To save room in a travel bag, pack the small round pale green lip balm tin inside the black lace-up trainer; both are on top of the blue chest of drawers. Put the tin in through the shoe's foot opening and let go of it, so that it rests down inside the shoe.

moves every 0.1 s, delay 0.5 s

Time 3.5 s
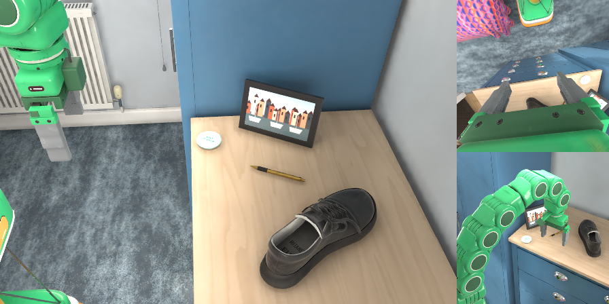C544 R439608372501600500493500600094e373540383

hold
R504500506500497500500
R512501517500492500500
R520505528500486500500
R525509536500481500496
R529513542500475500500
R532516546501469500500
R532519545501467500500
R531522543501466499496
R529524542501465499500
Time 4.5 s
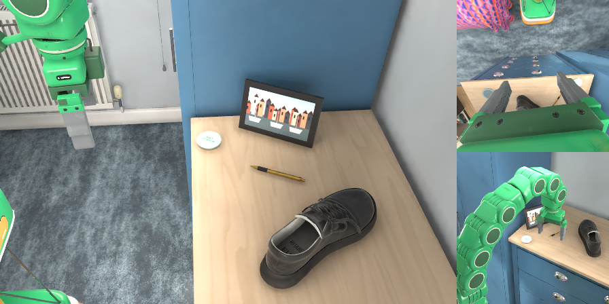C544 R447610383501600499474501596090e380542388

R527526540501465499500
R527528538501464499500
R525529537501464499500
R525531536501465499500
R526534535501465499500
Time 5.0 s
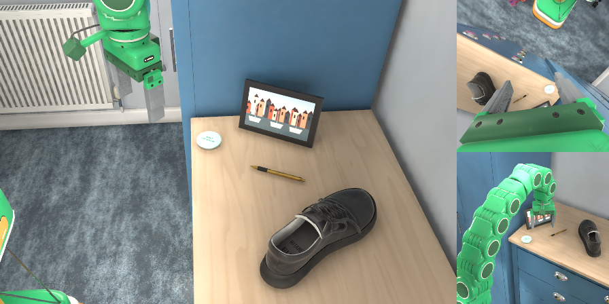C544 R463621407500600500422500563086e398549400

R525536534501465499500
R524541534501466499500
R523546533500468499500
R521548530500470499500
R517548524501476499500
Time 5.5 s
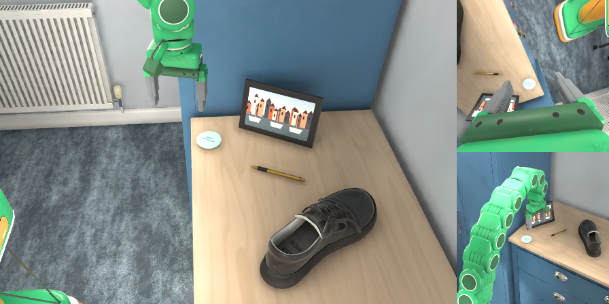C544 R477638427499600500400499501086e414561412

R512544518501485499500
R509538512501492499500
R506529507
R502517503
R501506501
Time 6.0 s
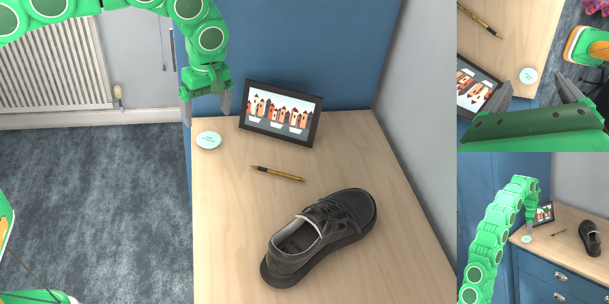C544 R489662444499600499416499446086e429577424

R501500500500500499500
hold
hold
hold
R498507501500500499497
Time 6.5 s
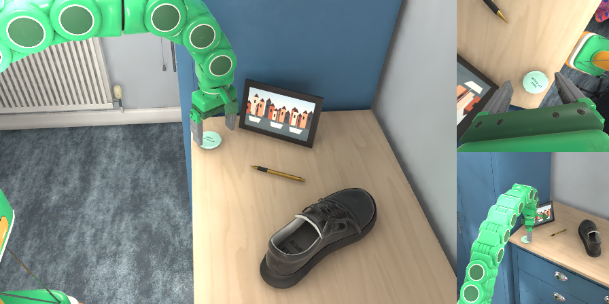C544 R492676448499600500420499441086e433585428

R496514502500500499491
R495517501
R498516500500500500497
R500512500
R500508500
hold
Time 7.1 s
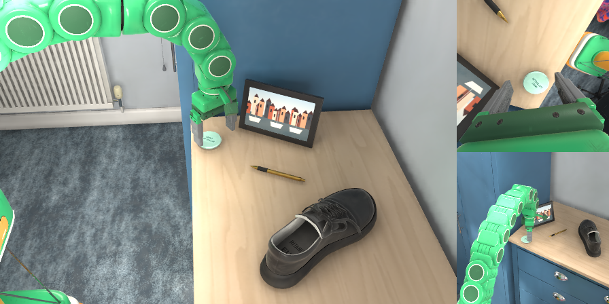C544 R492678448501600500420500441080e433585428

hold
R500500500
hold
R500500500500500500494
hold
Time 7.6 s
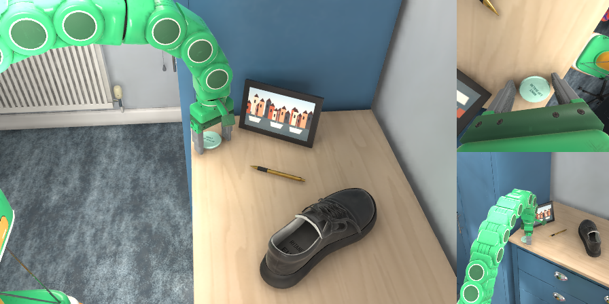C544 R491685448500600500420500441074e434588429

hold
R500499500500500500494
hold
R500500500500500500494
hold
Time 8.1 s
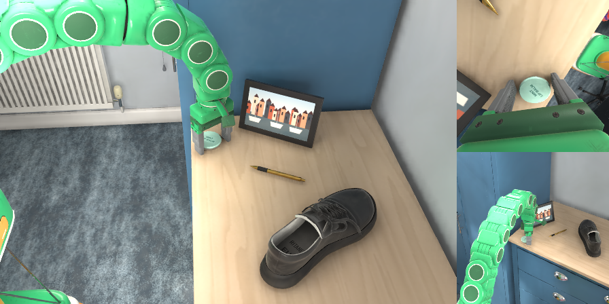C544 R491685448500600500420500441068e434588429

hold
hold
hold
R500492500
R500482499
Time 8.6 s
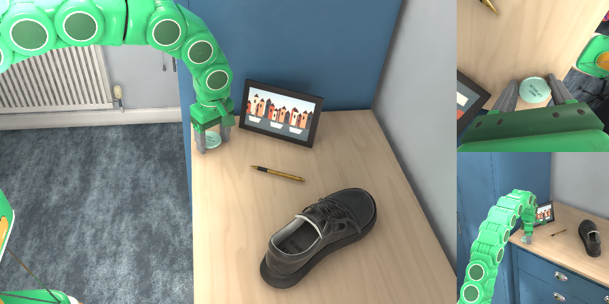C544 R491685448500600500420500441062e434588429

R501472499
R502464499
R503457497
R505453495499500500500
R509451492496500497500
R511453487492501495500
R514455479490502494500
R517463470489502492500
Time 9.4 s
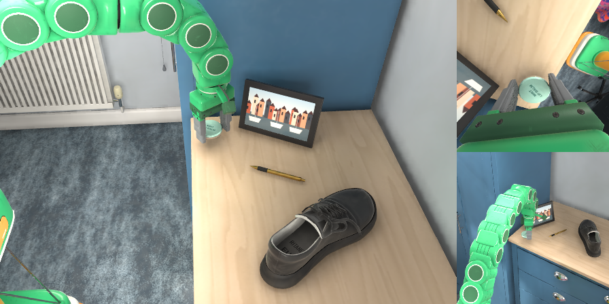C544 R491671448501600500420501441062e430580427

R518473460488502491500
R518485452487502490500
R516496449486502489500
R513503447485502489500
R512507447486502489500
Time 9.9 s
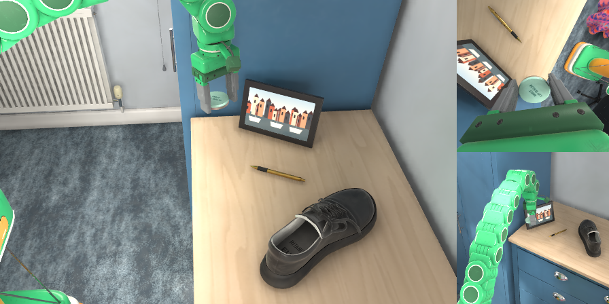C544 R497645440509599489419501442062e427572428

R513510448486502489500
R514513449487501489500
R515514451488501489500
R514514456490501491500
R514511462492501493500
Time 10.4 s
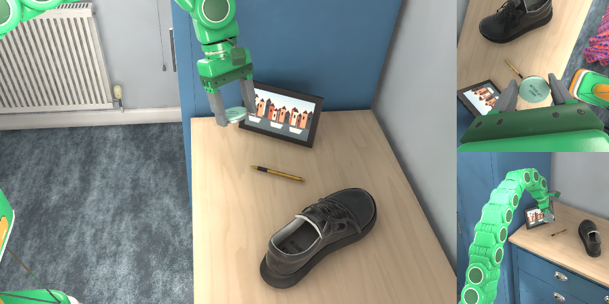C544 R506640413527590464417503445062e422571424

R511509471495501495500
R508507479497500497500
R505504489
R502501496499500499500
R500500500
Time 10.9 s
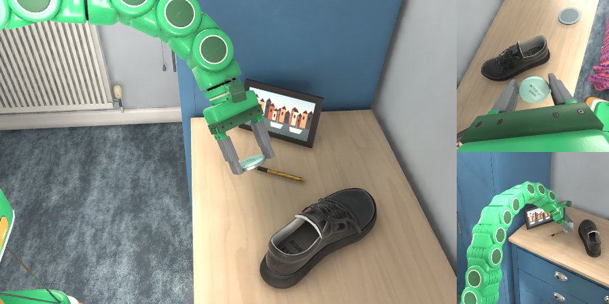C544 R514646388540574446416507446062e423578421

hold
R500500499
R503498494499500499500
R507497490498500497500
R511496484496500495500
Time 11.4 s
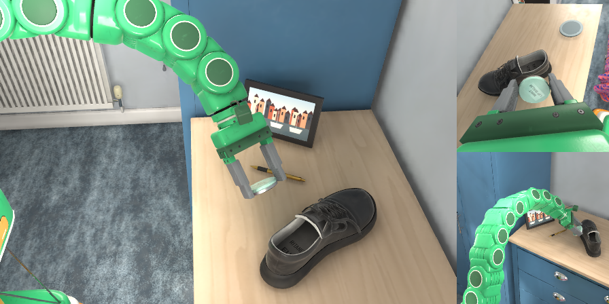C544 R517649380543569442416508446062e425580419

R514494480495499494500
R515494478494499492500
R515494479493499491500
R514496478492499489500
R514499479490499487500
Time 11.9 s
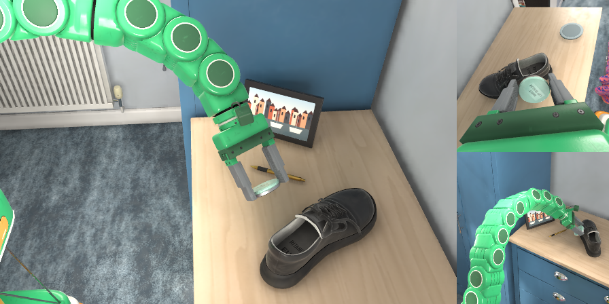C544 R519648377545567441416509446062e426581418

R510506483488499485500
R507513489488499485500e499543516
R502518494493499491500
R500519498498499497500
R500516499
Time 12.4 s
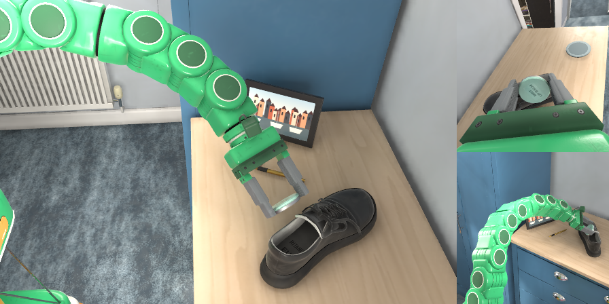C544 R528645365555550434419516444062e428590418

R500513501
R499509500
R500506500
R500503500
hold
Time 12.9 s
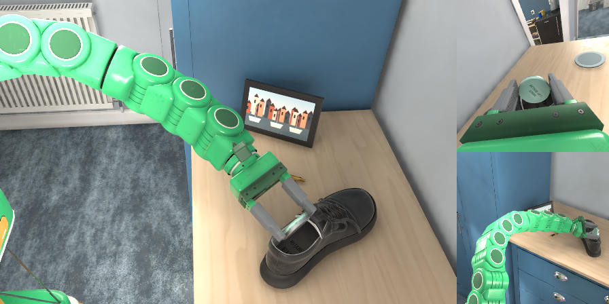C544 R530653361563531429423521440062e428606423

hold
hold
R500501499500501501510
R500501500500501500508
R500500500500500500500
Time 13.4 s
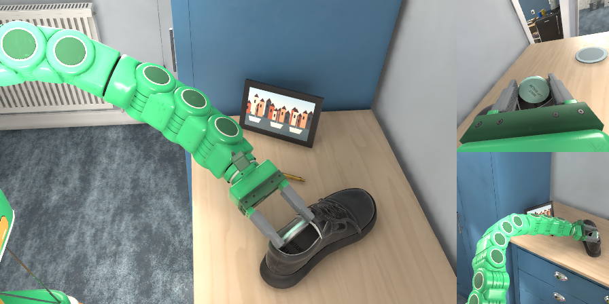C544 R530657361563531429423522440062e428608423

hold
hold
hold
hold
hold
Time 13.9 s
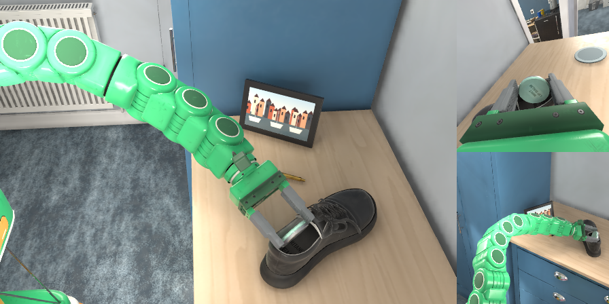C544 R530657361563531429422521441063e428608423

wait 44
R500500501
R498494503
R494486506500500500515
R485479511
R476477516501500499520
R468479520
R463485522500501500524
R465489522e469485526
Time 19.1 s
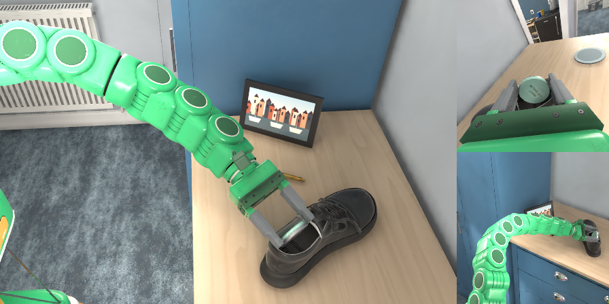C544 R529655361562531428422521441070e427606425

R469493519e473488521
R476496516
R482497511500501501500
R491498507
R497499503
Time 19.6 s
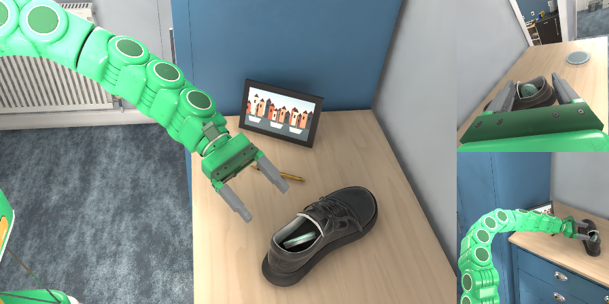C544 R513645371564531429423522440090e410597438

hold
hold
hold
hold
hold
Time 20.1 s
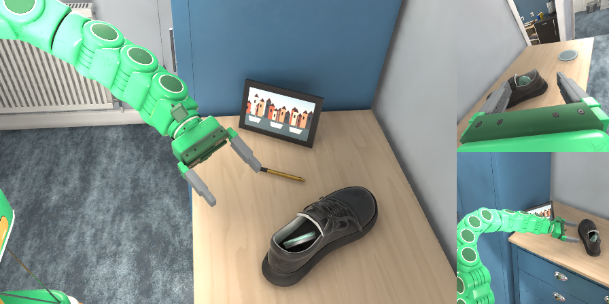C544 R504644377563531429422521441094e403595444

hold
hold
hold
hold
hold
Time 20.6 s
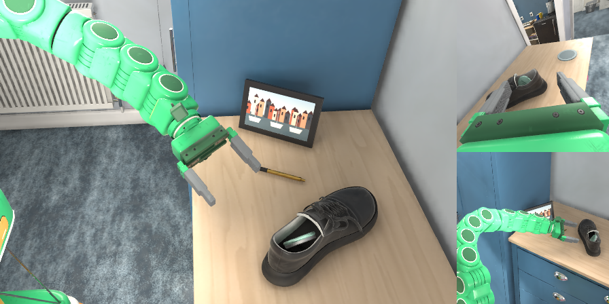C544 R503644377563531429422521441094e403595444

hold
hold
hold
hold
hold
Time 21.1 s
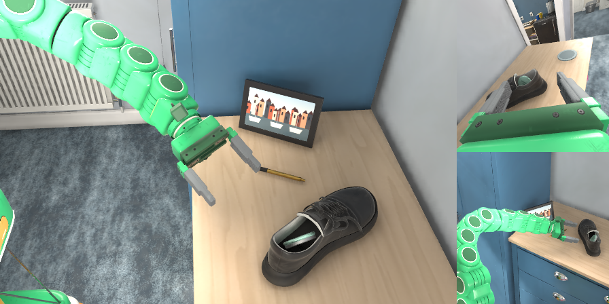C544 R503644377563531429422521441094e403595444

done
